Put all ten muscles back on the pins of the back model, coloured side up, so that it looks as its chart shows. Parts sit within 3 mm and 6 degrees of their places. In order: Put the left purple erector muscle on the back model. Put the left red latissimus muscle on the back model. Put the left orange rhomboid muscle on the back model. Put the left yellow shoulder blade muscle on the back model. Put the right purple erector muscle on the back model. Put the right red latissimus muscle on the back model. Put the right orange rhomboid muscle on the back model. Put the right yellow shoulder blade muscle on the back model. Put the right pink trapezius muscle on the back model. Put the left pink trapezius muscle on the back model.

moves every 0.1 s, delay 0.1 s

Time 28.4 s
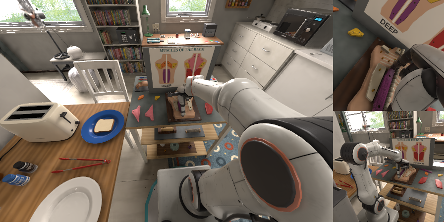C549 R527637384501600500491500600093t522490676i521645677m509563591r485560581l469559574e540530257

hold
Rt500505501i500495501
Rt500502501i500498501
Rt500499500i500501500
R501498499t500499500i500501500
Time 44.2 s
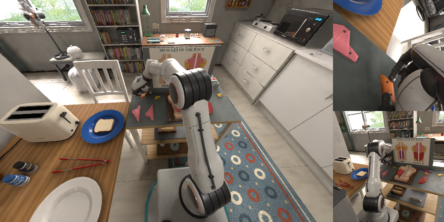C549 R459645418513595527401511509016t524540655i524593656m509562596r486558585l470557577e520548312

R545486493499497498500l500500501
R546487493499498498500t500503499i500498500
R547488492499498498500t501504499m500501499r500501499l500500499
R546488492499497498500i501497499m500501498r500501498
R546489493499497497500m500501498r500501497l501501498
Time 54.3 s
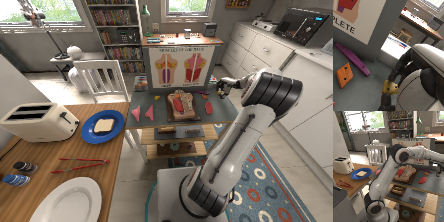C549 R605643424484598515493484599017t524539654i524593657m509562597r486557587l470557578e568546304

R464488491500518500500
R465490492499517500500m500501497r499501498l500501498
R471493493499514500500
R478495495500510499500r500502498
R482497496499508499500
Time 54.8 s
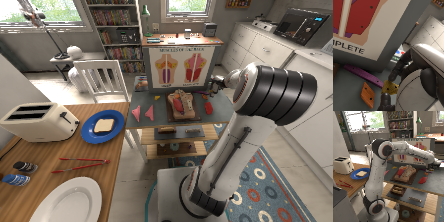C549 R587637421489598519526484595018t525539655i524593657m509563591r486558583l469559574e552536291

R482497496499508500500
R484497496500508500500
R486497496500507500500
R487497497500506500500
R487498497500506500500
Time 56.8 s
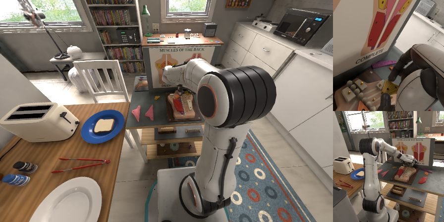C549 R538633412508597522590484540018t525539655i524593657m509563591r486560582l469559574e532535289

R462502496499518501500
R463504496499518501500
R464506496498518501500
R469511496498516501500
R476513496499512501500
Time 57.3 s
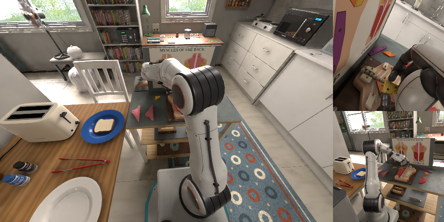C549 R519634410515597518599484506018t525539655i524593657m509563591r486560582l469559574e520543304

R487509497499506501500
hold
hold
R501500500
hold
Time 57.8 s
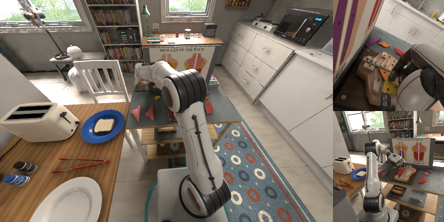C549 R512638409516597515599484495018t525539655i524593657m509563591r486560582l469559574e515547309

R502500500499497501500
R504500499499495502500
Rt499504498r500501500
R502500499
R501502500
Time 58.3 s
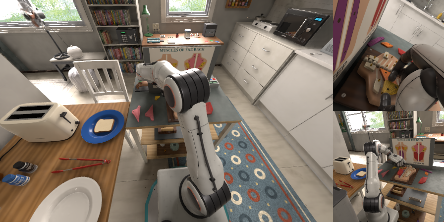C549 R512638409514598515599486500018t525539655i524593657m509563591r486560582l469559574e516546308

R501504499
R501504499
R500504499501499500500
R501504499
R501504499500500500500t500503499i500497499
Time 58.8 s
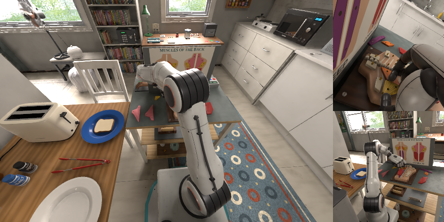C549 R512640409514598515599486500018t524539654i524593657m509563591r486560582l469559574e516547308

Rt500501500i500499500
R501499499t500499500i500501500
Ri500502500
Rt500498500i500503500
Rt500497500i500503500
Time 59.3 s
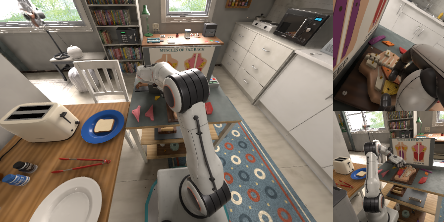C549 R513641409514598515599486500019t524538654i524594656m509563591r486560582l469559574e516547308

Rt499496500i499506501m500500502r500499502l500499502
Rm500499508r500500504l501498505
Ri499505500m500499510r500500505l500499505
R501497499m500500509r500500505l500500504
R501489499m500500506r499500504l500500504
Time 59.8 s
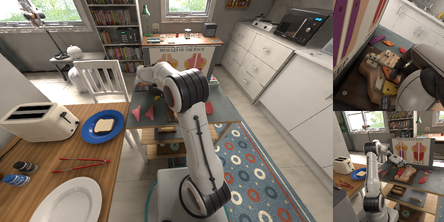C549 R513641409514598515599486500025t523534654i524600656m509562598r486560586l469557578e516547308

R504480500500498501500t500497502i499503502l500500502
R511473502499493502500t497493511i498507512m500500502r500500503l500500502
R520473503499488502500t497490518i498507520l501500502
R527479503498485503500t501484518i499513517m500500501r500499502
R530488503498483503500t502483511i500511508l501499501
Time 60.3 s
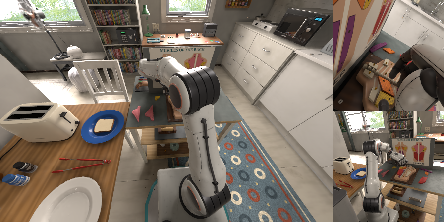C549 R517631410510598515599488511038t521526666i521609670m509562605r486560591l469557582e521542302

R531493505498482502500t501485504i500515502r500499501l500499501
R531496505498482502500t501492501r500499501
R531499505497482502500t501495500r500499501l501499501
R531501504497482502500t499498500r500499501
R530502504498483502500r500499501
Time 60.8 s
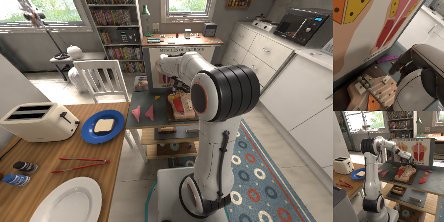C549 R533628413501599511590494544066t523507677i521627678m509562605r486558593l469556584e531535292

R530503505498483502500
R531504505498482501500
R530505505498482501500
R530505505497482501500
R530505506497482501500
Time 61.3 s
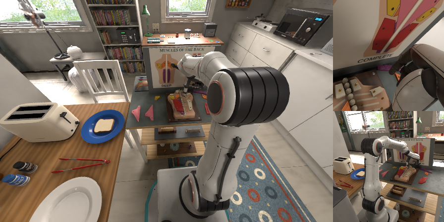C549 R549630416495600504570501572068t522506677i521627678m509562605r486557594l470555585e538534288

R530506506497482500500
R530507505498483500500
R530508506498483500500
R529510505497483499500
R524513504498485499500
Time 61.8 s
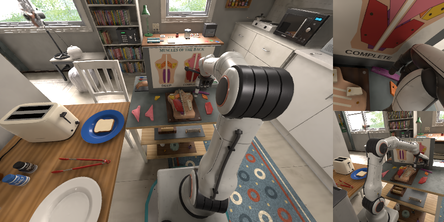C549 R565634419495600495541507591068t522506677i521627678m509562605r486557594l470555585e544535293

R518513503499489500500
R509507501
R502502500
hold
hold
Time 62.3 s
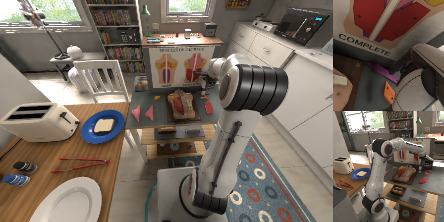C549 R572639421497600492526509596068t522506677i521627678m509562605r486557594l470555585e548538298

R499504499
R498509498
R499510498
R500507498
R500504499500500499500
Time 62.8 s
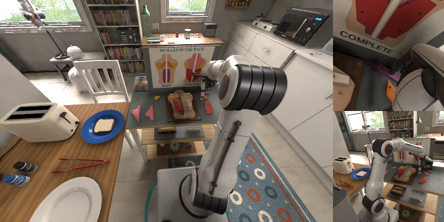C549 R572642420497600492526509596068t522506677i521627678m509562605r486557594l470555585e548538298

R500503499
R503502498
R508502496i501500500
R516502494
R523502492
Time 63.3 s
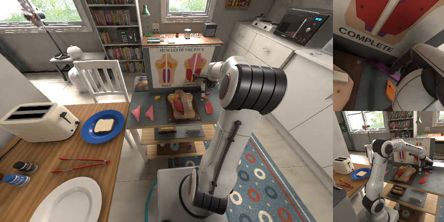C549 R574644420498600492526508596068t522506677i521627678m509562605r486557594l470555585e549538299

R528502491
R532502489
R534502489i499500500
R533502489
R530502490
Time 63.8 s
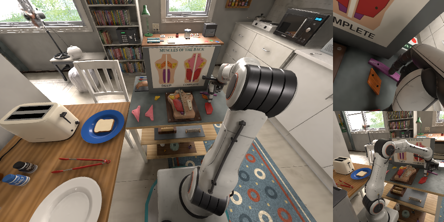C549 R589644416498600493526508596067t522506677i522627678m509562605r486557594l470555585e553538298

R526502491
R518502493
R511502495
R505502497
hold
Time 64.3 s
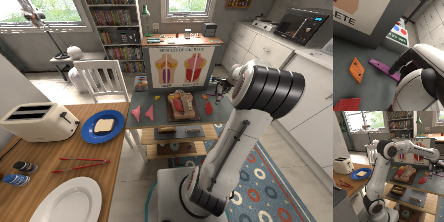C549 R600644413497600493526507596068t522506677i522627678m509562605r486557594l470555585e557539298

hold
Ri499500501
hold
R500501498
R500496499499498500500
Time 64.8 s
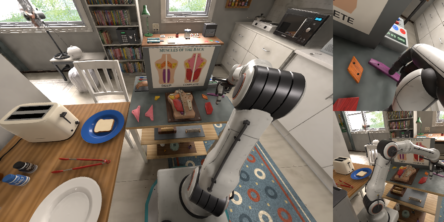C549 R601643413498600493526507596067t522506677i521627679m509562605r486557594l470555585e557539298

R501490501500495500500t500495500i500506500
R501489504501489500500t500489500i500511499
R501493505501484499500t500485500i501511500
R501498505501482499500t500484498i501513498
R500499505501481500500i501510498
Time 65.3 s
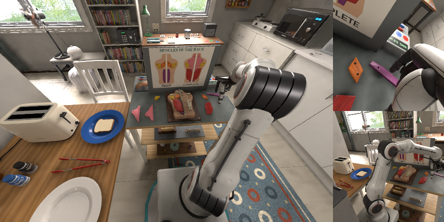C549 R601640414500600494510506599084t521494677i521638678m509562605r486557594l470555585e558540298

R501499505501481500500
R501499505501482500500
R501500505501482500500
R501500505501482500500
R501500505501482501500
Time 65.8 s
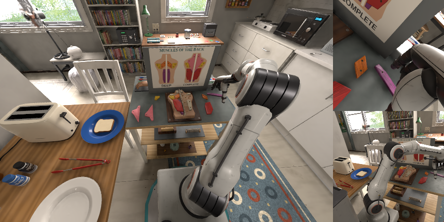C549 R602640418504600496475505597099t521484675i522648676m509562605r486557594l470555585e564544304

R501500505501482501500
R501500505501482500500
R501500504501482500500
R501500504501482501500
R501501505501482501500
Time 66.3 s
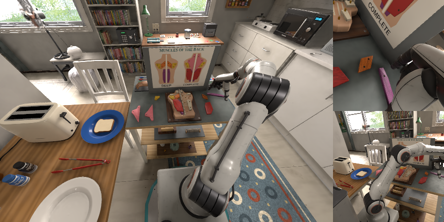C549 R603640421505600500442503582099t521484675i522648676m509562605r486557594l470555585e570551311

R501501505501482501500
R501501504501482500500
R501501504501482500500
R501501505501482501500
R501502506500482501500
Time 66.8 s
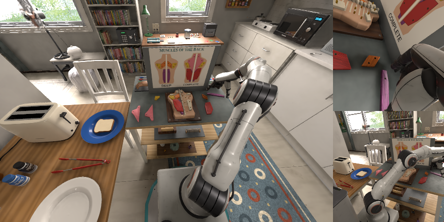C549 R603641424505600505417501556099t521484675i522648676m509562605r486557594l470555585e576563320

R501503505500482501500
R500506505500483501500
R501508504500485500500
R500506502500491500500
hold
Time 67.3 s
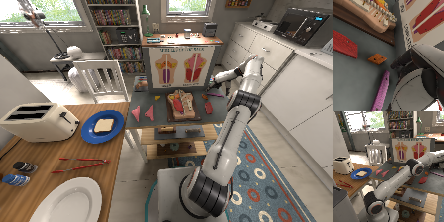C549 R604644428502600508403499526099t521484675i522648676m509562605r486557594l470555585e582583331

hold
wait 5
R499499499
hold
hold
hold
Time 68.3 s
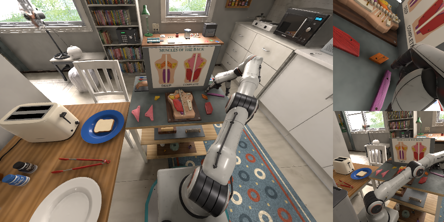C549 R604644428501600507403499524099t521484675i522648676m509562605r486557594l470555585e583586332

R499501498
R499503498499500500500
R500506498
R499508499
R499505499
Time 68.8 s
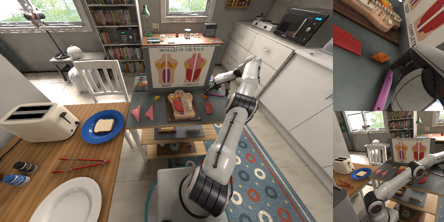C549 R604647427501600506403500524099t521484675i522648676m509562605r486557594l470555585e583587332

R499502499t500509502i500498501
Rt500514502i500492502
R500500499t500517501i500489501
Rt500503501i499494502
Rt500506502i499491503m500500498r500500498l500501498
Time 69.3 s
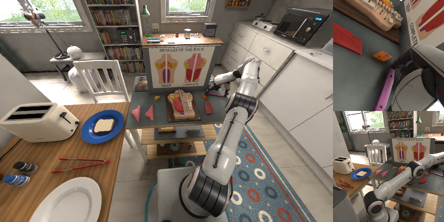C549 R604648428501600506403500524091t521491676i522646676m509562605r486557594l470555585e583586332

R499499499t500506502i500489503m500499495r500500496l501500496
R499493499r500500496l501501496
R498487498500501500500m500500495r500500496l501501496
R492483494500504500500t500509502i500492502m500500495r500500496l501501496
R486484491501507500500
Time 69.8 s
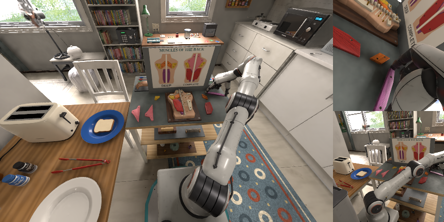C549 R603645427501600506403499525092t521489676i521644677m509561599r486557588l470557580e583585332

R483484489501509500500m500500496r500501496l500501497
R480486487500510500500m500501496r500501496l500501497
R476487485500512500500
R472487482501514500500m500501497r499502498l500501498
R469488480501515500500
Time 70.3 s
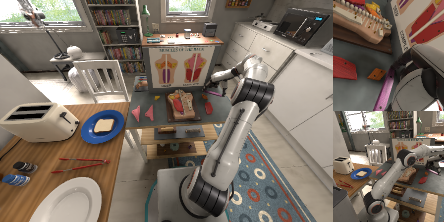C549 R593638420502600506410500544093t521489676i521644677m509562593r486558583l470558575e573561320

R466489478500516500500
R466490478500517500500
R466490478500517500500
R466491478500517500500
R465492478500517500500
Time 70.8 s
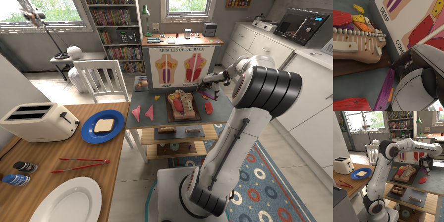C549 R575633409504600504429500571093t521489676i521644677m509563591r485559582l469559574e558540299

R466493478501516500500
R467493478501516500500
R467493478500517500500
R466494479500517500500
R466496479500517500500
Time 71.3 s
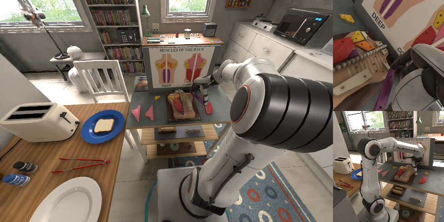C549 R556630397506600503456500590093t521489676i521645677m509563591r485559582l469559574e544531277

R466498479500516500500
R470500481499515500500
R473501483499514500500
R477505486500511500500
R481511489500509500500
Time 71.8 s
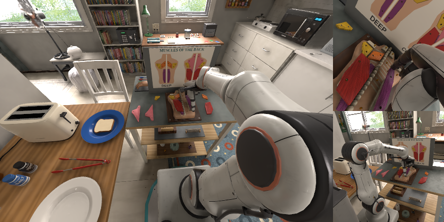C549 R540630387507600501484500599093t521489676i521645677m509563591r485559582l469559574e539530259

R488511492499506501500
R495505497
hold
R500500500500500500500
hold
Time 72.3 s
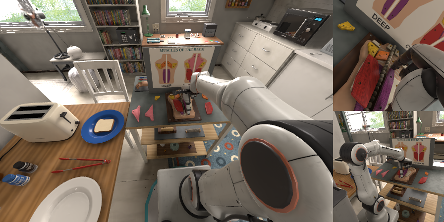C549 R536634384507600500492501600093t521489676i521645677m509563591r485559582l469559574e539530256

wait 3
R501499499
R502500500
R502500500
hold
hold
